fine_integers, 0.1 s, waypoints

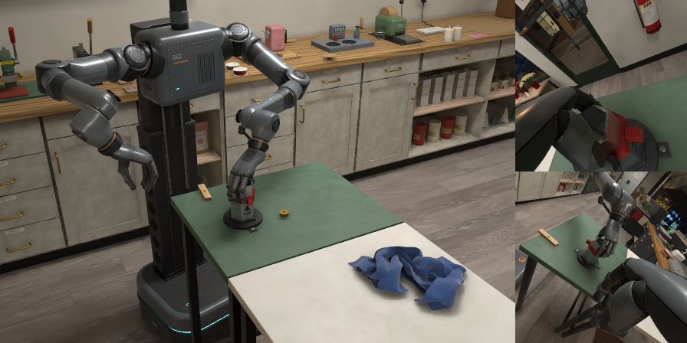R 520 -446 227, 0 0 -100, 25 97 0, 14, tips 17 31 123, 25 62 125, 6 62 124, -14 62 121. L 554 -126 101, -1 -1 -100, -30 95 -1, 72, tips 17 -4 124, 28 -93 125, 6 -93 125, -16 -88 121. Base. Camera 1707 -999 923, -69 56 -46, 63 77 -1
51983,-44649,22669,4016,31127,-19,1405,1653,3117,12310,2485,6181,12456,560,6163,12441,-1390,6172,12065,55387,-12610,10055,4704,-30980,124,7248,1687,-413,12392,2777,-9298,12539,560,-9324,12470,-1626,-8790,12090,0,0,0

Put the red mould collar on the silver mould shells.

51979,-44637,22671,4015,31126,-19,1488,1659,3059,12302,2440,6211,12458,560,6229,12448,-1403,6187,12072,55423,-12630,10034,4846,-30950,-14,5692,1878,-2710,12289,2680,-8120,12626,560,-8149,12385,-1641,-8848,12089,0,0,4
